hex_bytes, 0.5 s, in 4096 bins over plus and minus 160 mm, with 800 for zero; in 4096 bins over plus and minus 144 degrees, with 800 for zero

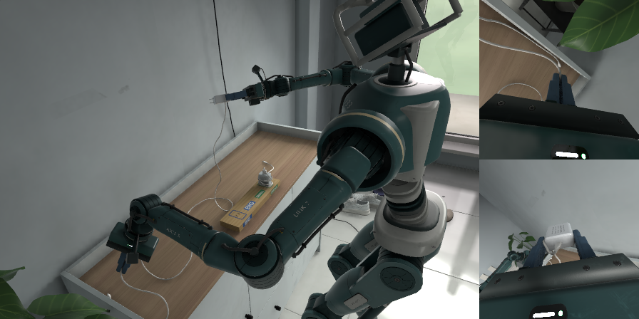R -77 420 1169, -96 3 -28, -25 41 88, 53. L -356 661 625, -49 87 -1, -87 -49 11, 3. Base. Camera 809, -4 50 86, 100 8 0

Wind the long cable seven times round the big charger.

4C571D78D85E7EB7DD9A178B4849A68217FB7A7F69800800800
